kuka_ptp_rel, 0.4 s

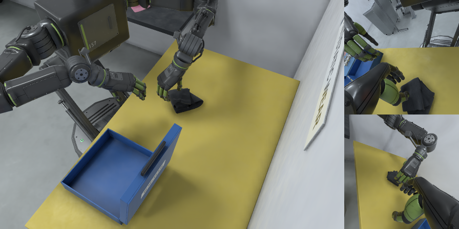R joints 106 64 -95 136 -92 46 -161, 364 -103 132, 9 14 -99, 52 84 17, 61, tips 15 9 124, 21 85 126, 4 85 125, -12 85 122, -27 87 110. L joints 90 27 -83 94 109 -83 -54, 429 46 81, 13 19 -97, 49 84 23, 33, tips 15 -22 125, 21 -70 125, 4 -71 125, -12 -71 122, -28 -73 110. Torso joints 299. Base. Camera 921 -498 906, -40 44 -80, 74 67 0

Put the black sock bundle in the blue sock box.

R: PTP_REL {A1 -1.50, A2 -6.29, A3 -1.72, A4 -2.55, A5 -7.65, A6 -4.31, A7 6.78}
R: GRIP(61.0)
L: PTP_REL {A1 0.33, A2 18.54, A3 3.11, A4 10.73, A5 4.04, A6 4.13, A7 5.66}
L: GRIP(88.0)
L: SET_thumb({thumb_x 0.3, thumb_y 18.2, thumb_z 0.1})
L: SET_index({index_x 0.0, index_y -18.8, index_z -0.3})
L: SET_middle({middle_x 0.0, middle_y -18.1, middle_z 0.4})
L: SET_ring({ring_x -0.1, ring_y -19.7, ring_z -0.4})
L: SET_little({little_x -0.5, little_y -17.2, little_z -4.4})
